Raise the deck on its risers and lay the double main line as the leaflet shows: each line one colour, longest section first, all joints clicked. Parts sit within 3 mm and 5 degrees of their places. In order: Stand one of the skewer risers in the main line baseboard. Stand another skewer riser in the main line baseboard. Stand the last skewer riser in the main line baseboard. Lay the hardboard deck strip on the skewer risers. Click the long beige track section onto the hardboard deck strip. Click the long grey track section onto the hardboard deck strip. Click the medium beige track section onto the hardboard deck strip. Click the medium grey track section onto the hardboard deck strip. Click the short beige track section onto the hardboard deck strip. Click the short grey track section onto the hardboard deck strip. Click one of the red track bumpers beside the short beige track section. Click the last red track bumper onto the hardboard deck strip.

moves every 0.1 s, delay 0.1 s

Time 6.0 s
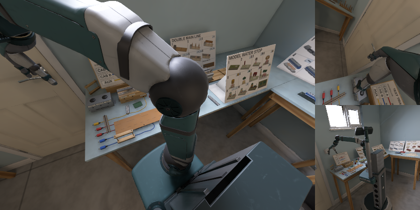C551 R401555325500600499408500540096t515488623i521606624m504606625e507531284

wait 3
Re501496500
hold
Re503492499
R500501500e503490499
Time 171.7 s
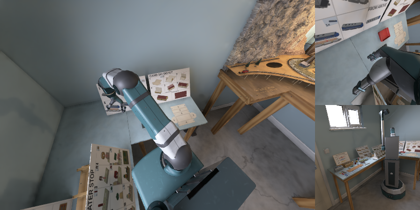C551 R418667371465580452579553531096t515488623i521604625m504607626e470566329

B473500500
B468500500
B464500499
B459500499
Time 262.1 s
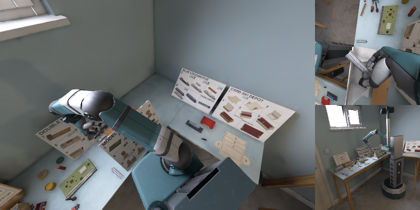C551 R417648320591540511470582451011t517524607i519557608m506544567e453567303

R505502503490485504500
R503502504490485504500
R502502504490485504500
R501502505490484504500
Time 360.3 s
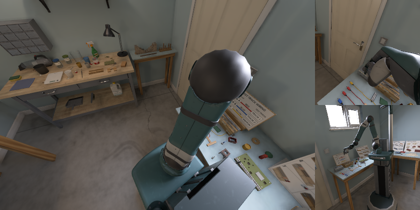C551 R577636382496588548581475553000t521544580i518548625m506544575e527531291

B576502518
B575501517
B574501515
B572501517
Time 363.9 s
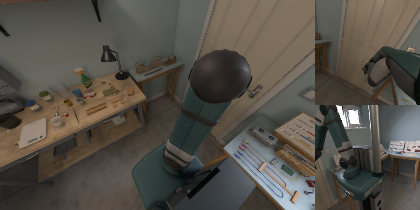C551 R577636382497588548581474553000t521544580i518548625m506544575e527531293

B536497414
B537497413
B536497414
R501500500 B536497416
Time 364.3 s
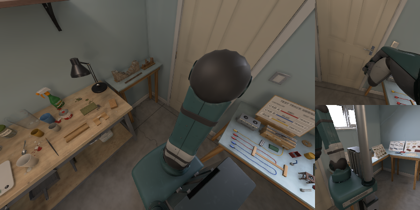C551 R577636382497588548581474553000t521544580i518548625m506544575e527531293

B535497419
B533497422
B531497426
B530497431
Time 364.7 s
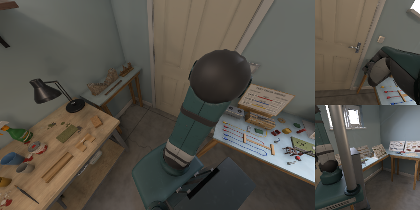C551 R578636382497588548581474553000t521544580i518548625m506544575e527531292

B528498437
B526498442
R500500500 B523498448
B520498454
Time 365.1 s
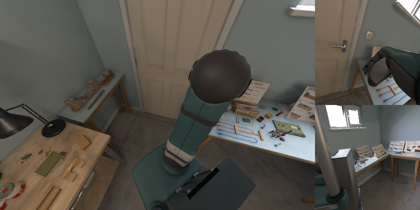C551 R578636382497588548581474553000t521544580i518548625m506544575e527531291

B517498462
R500500499 B514499469
B510499477
B507499483
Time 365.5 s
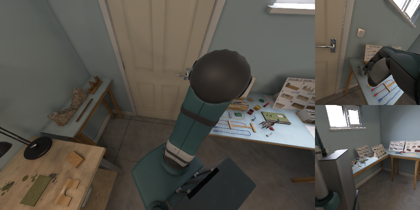C551 R577636382496588548581474553000t521544580i518548625m506544575e527531291

R500500499 B503499490
B503499495
B507499494
B515499490
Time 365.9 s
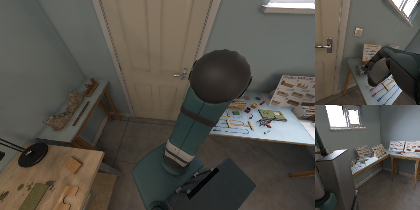C551 R577636382496588548581474553000t521544580i518548625m506544575e527531291

B522499487
R499500502 B530499485
B537499482
B543499478
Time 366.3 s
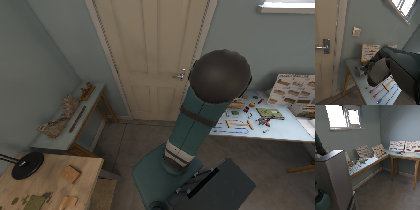C551 R577636382496588548581474553000t521544580i518548625m506544575e526531294

B548498473
B554498469
B559498467
B564498465
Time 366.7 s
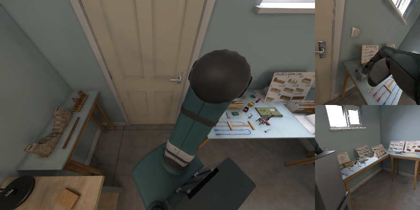C551 R577636382496588548581474553000t521544580i518548625m506544575e527531292

R501500501 B567498461
B569497459
B571497457
B573497457
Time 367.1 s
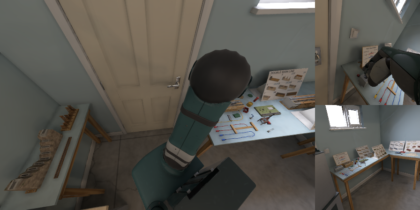C551 R577636382496588548581474553000t521544580i518548625m506544575e527531291

R500501500 B573497457
B573497456
B572498457
B570498458
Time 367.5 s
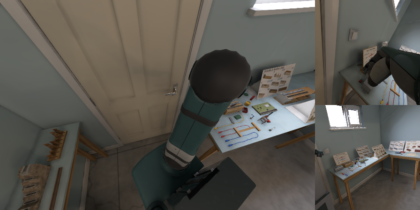C551 R577636382497588548581474553000t521544580i518548625m506544575e527531291

B567498458
B563498460
B559498463
B555498465
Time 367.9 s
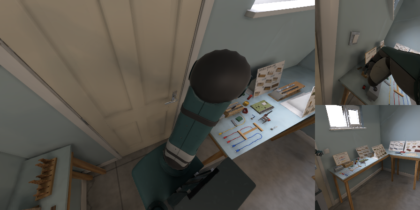C551 R577636381497588548581474553000t521544580i518548625m506544575e527531291

B550499469
B544499474
B537499477
R501499499 B530499481
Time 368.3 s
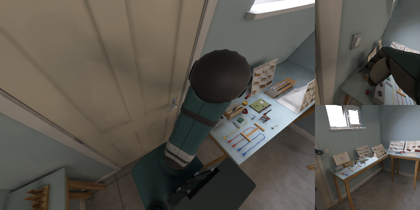C551 R577636381497588548581474553000t521544580i518548625m506544575e527531291

B523500486
R499500500 B516500491
B508500494
hold
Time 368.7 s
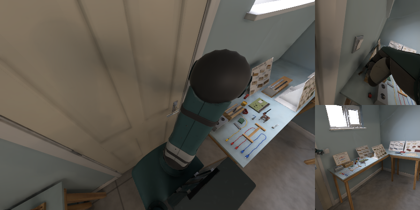C551 R577636382496588548581474553000t521544580i518548625m506544575e527531291

hold
R503502501497499499500 B500500500
R507506505493497498500
R514514509490497498500
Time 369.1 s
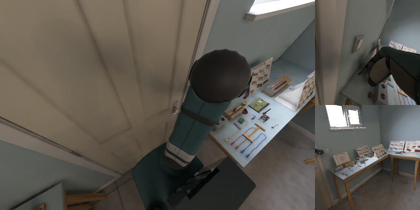C551 R577636382496588547580475554000t521544580i518548625m506544575e527531292

R520522509488497500500
R523527505487500503500
R522526500487502505500
R518517494487501505500
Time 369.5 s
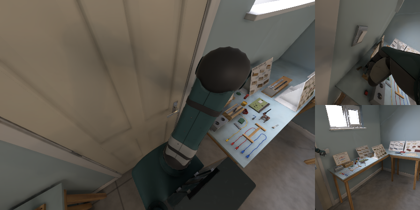C551 R586647384493595529579487560000t521544580i518548625m506544575e536535303

R514508490487499504500
R513507492487495502500
R513514498487493500500
R515524505489491499500
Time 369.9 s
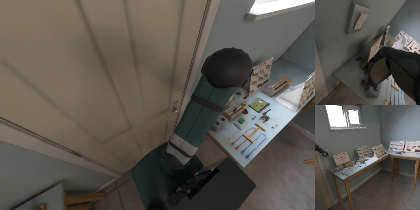C551 R591651381488598512578502563000t521544580i518548625m506544575e539537305

R514532509490489498500
R512536511492488496500
R509538512494487496500
R506538513495487495500
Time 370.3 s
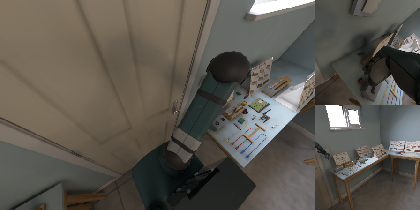C551 R597666384491599494566510575000t521544580i518548625m506544575e550546318

R504537514496487494500
R502535514497487494500
R500533513498487493500
R497530513500487492500
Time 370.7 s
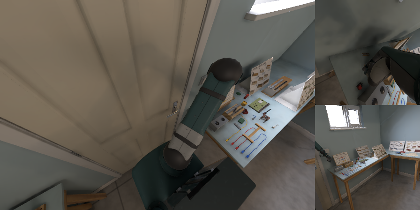C551 R599681390501599487551511586000t521544580i518548625m506544575e556556328

R496527513501487492500
R496523514503488491500
R497519514505490490500
R500513513507493490500
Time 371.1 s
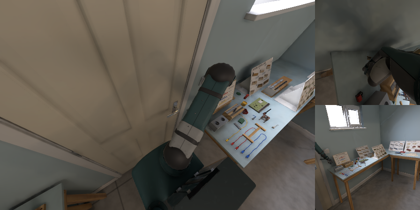C551 R599691395514598489537505593000t521544580i518548625m506544575e557563334

R502508512508495491500
R503506509507497492500
R504504506506498494500
R503503504505499495500
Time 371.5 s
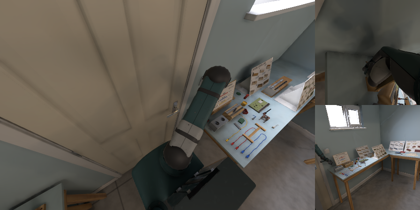C551 R600696400528596501528490595000t521544580i518548625m506544575e559569338

R501502502504499497500
R500501501
hold
R500500500500500500500
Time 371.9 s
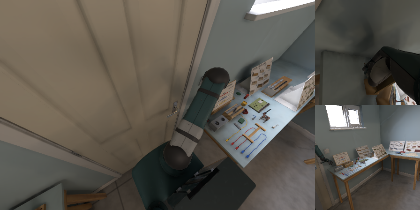C551 R601696401532595506527485595000t521544580i518548625m506544575e559570339

hold
R501500500
R503503503502500499500
R507506507504500497500
R511508510505500496500
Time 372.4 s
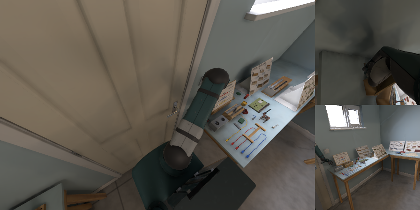C551 R602697402533594507527483595000t521544580i518548625m506544575e560571339

R513510512506500495500
R515510514507500495500
R515509514507500494500
R515508513507500494500
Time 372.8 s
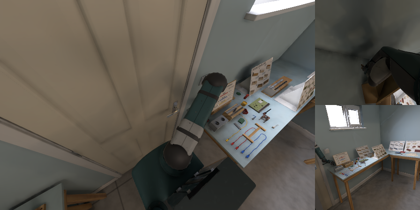C551 R608701408540591515526473593000t521544580i518548625m506544575e562578342

R514507512506500494500
R512506511505499493500
R511505510505499492500
R511504509505499492500
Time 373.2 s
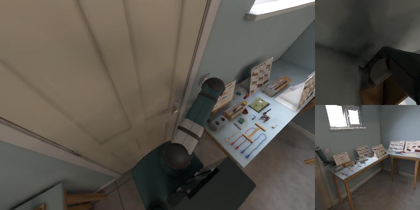C551 R615704414549584524521462590000t521544580i518548625m506544575e566588345

R510503508505499493500
R509503508505499494500
R508504508506500494500
R509504507507500494500
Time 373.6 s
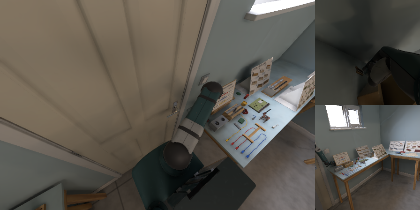C551 R619705417556578529517455588000t521544580i518548625m506544575e567593346

R509506507506500494500
R508509506504500496500
R505511504503500498500
R502508502
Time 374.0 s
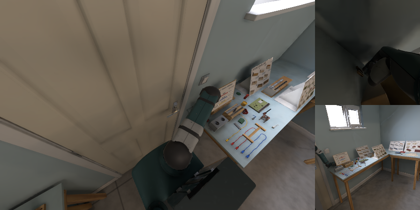C551 R623708420561571535514448584000t521544580i518548625m506544575e568602347

R501505501
hold
hold
hold
Ri499499500
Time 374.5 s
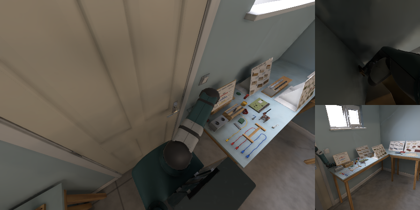C551 R623709421561570535513446583000t521544580i517549625m506544575e569605348

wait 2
R499502500i500498499
R499502499
R497502497499500501500i500499500
R494502495497500502500i499500500
R492501493496500503500i500499500
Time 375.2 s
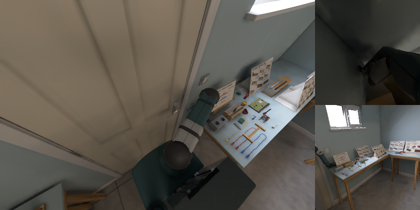C551 R622710420561571535514447584000t521544580i517551625m506544575e568604348

R492500493495500504500i500497499
R493500494495500504500
R494500495495500504500i501495498
R494500495495500505500
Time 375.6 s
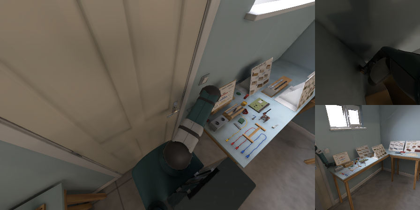C551 R619710418557576531516453587000t521544580i516552626m506544575e568600347

R493501495495500505500i501492497
R492501494496500505500i502489496
R491502492496501505500i501493498
R490502490496501506500
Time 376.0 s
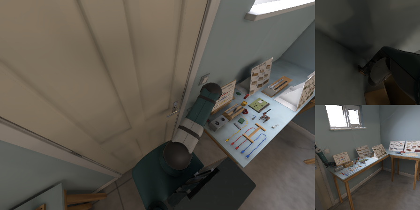C551 R616709415553581526519459589000t521544580i517550625m506544575e567595347

R488503490495500506500
R488502491495500505500i501494498
R489502491495500505500i501494498
R490503491495500505500
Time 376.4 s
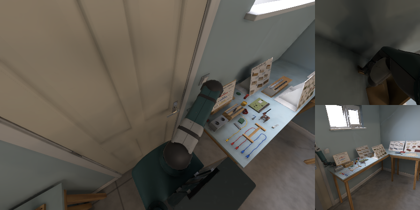C551 R612709411547586521522465591000t521544580i517548625m506544575e566590346

R489503491495500505500
R489503491494500505500
R489503491494500505500
R488504490494500505500
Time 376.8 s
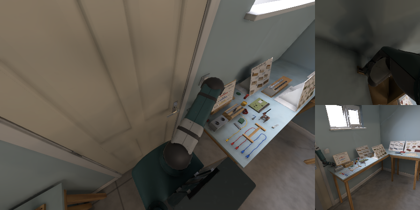C551 R607709407540590515524474593000t521544580i517547624m506544575e564585345

R488504490494499504500
R487504489494499504500
R488504490494499504500i500497499
R491504493
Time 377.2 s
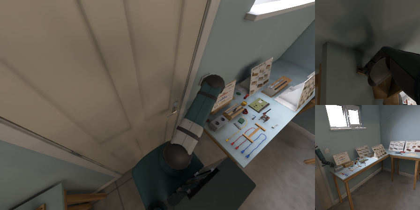C551 R603709404536593509525481595000t521544580i517547624m506544575e563582344

R495504495497500502500
R498504498498500501500i500498499
hold
hold
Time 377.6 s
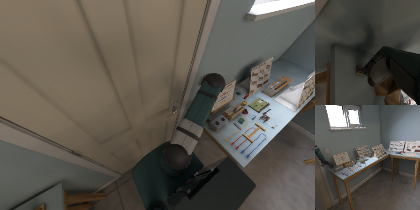C551 R601708402533594506525485596000t521544580i518545623m506544575e562580344

Ri499502501
R499501499i499503501
R499496499
R501487497500501501500i500501500
R503476493500504503500
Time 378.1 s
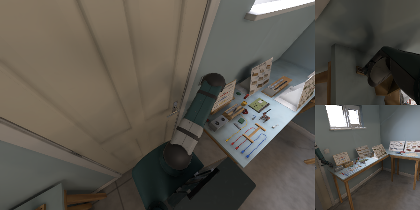C551 R600708401533594505525486596000t521544580i518545624m506544575e562579343

R506471486499506505500
R509473480499509507500
R511478477499511509500
R511484475498512509500
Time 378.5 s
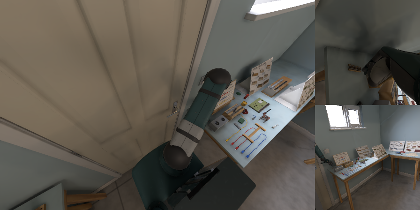C551 R602698396527596502534488593000t521543581i518544623m506544575e561569337

R511489475498512509500
R511493475499512509500
R511495475499512508500
R511497476499512508500
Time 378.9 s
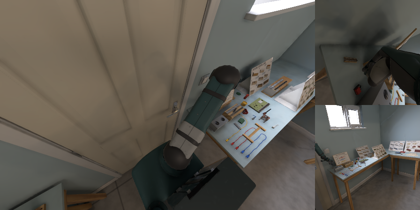C551 R606692384512599497553496585000t521543581i518544623m506544575e562561329

R510499478499511507500
R509500482499509506500
R507500486499508505500
R505500489499506504500
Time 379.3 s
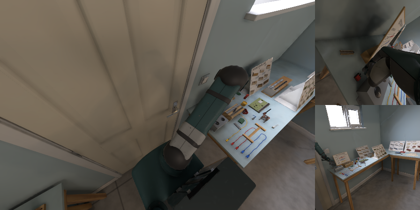C551 R609692376503600495564502577000t521543581i518544623m506544575e564560326

R503500492
R502500496500501500500
hold
hold
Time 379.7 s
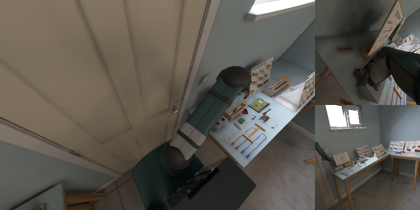C551 R610692373499600494568505573000t521543581i518544623m506544575e565559324

hold
Rt500501502i499505502
Rt500500515i498519505
Rt497483537i497540505
Rt495455541i498550500
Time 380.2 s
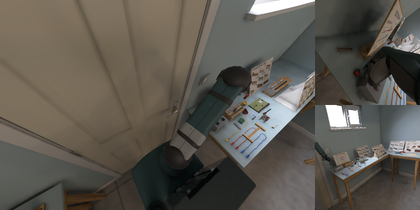C551 R610692373499600494568505573000t521544589i516556627m506544575e565559324

Rt495449527i499542496
Rt497460507i500525495
Rt499481498
Rt500492498
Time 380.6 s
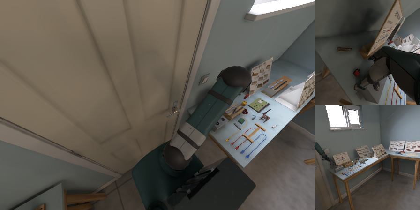C551 R610692373499600494568505573067t515491624i515604624m506544575e565559324

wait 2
Rt500515501i500488502
Rt500511501
Rt500512500i500488500
Rt500508495i500490492
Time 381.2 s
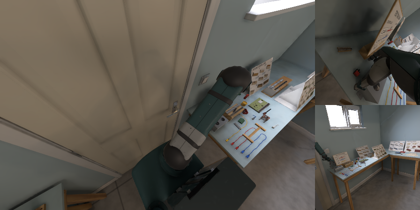C551 R610692373499600494568505573056t515499625i515595626m506544575e565559324

Rt500511489i500490488
Rt500512483i501489483
Rt500510487i501490489
Rt501511492i501490494
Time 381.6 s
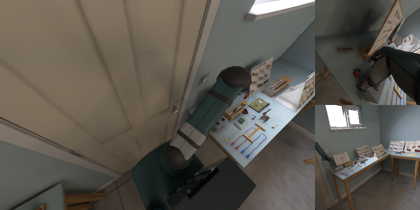C551 R610692373499600494568505573033t516513611i516579611m506544575e565559324

Rt500504499i500498501m500500499
Rt501504499i501496500
Rt500504498i501495498
Rt501511496i502488494m500500497
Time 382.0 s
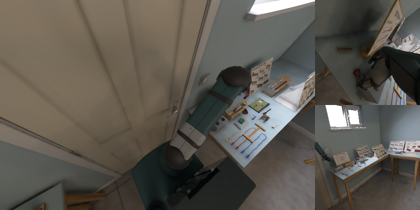C551 R610692373499600494568505573022t516520607i517572609m506544574e565559324

Rt500500499i500497499m501500500
Rt501505499i501495499m500500498
Rt500496502i499506503m500500502
hold
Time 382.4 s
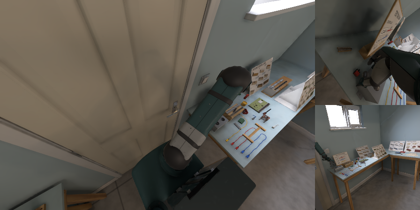C551 R610692373499600494568505573013t517526605i518565606m506544572e565559324

hold
R505507500500501500500
R509514499500502501500
R510514499
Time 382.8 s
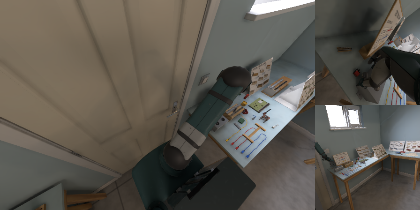C551 R612694373499600494569505572019t517523607i517571608m506544574e567562325

R507510499500501500500
R503505499
hold
hold
